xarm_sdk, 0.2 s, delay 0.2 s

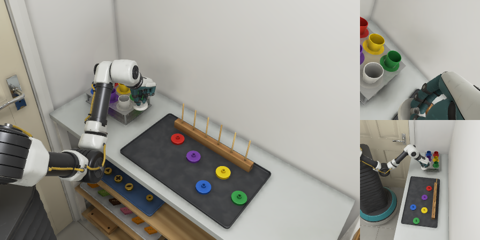R 572 -326 1021, -1 -1 -100, 95 -30 -1, 6, tips 15 35 124, 24 56 126, 6 56 125, -11 43 56, -22 42 51. Base. Camera -370 -571 1815, 74 7 -67, 14 -99 5
arm.set_servo_cartesian([571.6, -326.0, 1020.6, -179.6, 0.4, 72.7])
arm.set_gripper_position(54)
arm.move_thumb(15.2, 34.8, 124.0)
arm.move_index(24.3, 56.3, 125.5)
arm.move_middle(5.6, 55.5, 124.8)
arm.move_ring(-10.5, 42.6, 56.0)
arm.move_little(-22.0, 41.7, 51.1)
base.move(0.0, 0.0, 0.0)

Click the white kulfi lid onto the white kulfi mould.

arm.set_servo_cartesian([638.6, -257.1, 1016.8, -179.8, 0.1, 85.7])
arm.set_gripper_position(0)
arm.move_thumb(16.2, 47.6, 120.0)
arm.move_index(22.5, 48.6, 122.8)
arm.move_middle(5.5, 50.7, 122.7)
arm.move_ring(-10.8, 42.9, 55.6)
arm.move_little(-21.5, 41.6, 51.3)
